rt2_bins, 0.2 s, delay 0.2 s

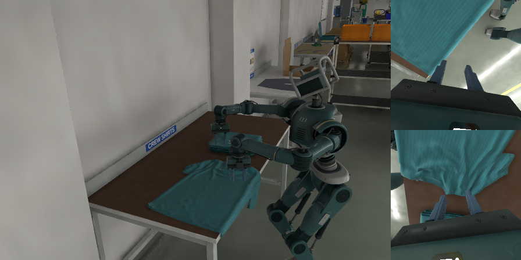R 519 -227 988, 1 0 -100, 99 -12 1, 44. L 519 233 983, 0 0 -100, -99 12 0, 44. Base. Camera 878 1653 1829, -10 -93 -37, -99 13 -5

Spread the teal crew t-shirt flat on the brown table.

0 128 128 128 128 128 128 152 128 128 128 128 128 128 152 142 151 115
